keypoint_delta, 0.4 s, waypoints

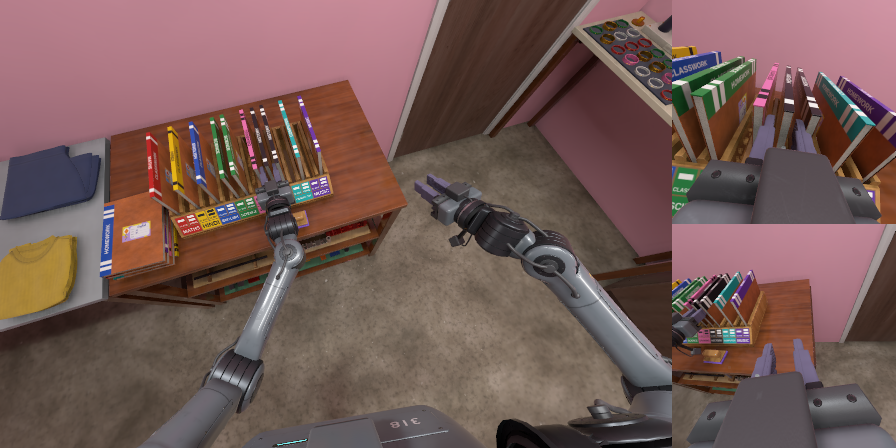R 224 533 315, -44 43 79, 87 0 49, 28. L -204 634 420, -31 13 94, 95 0 31, 27. Base. Camera 789, 0 93 36, 100 0 0

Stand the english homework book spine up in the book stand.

R500500500 L507495467502501500494503497 B500500500
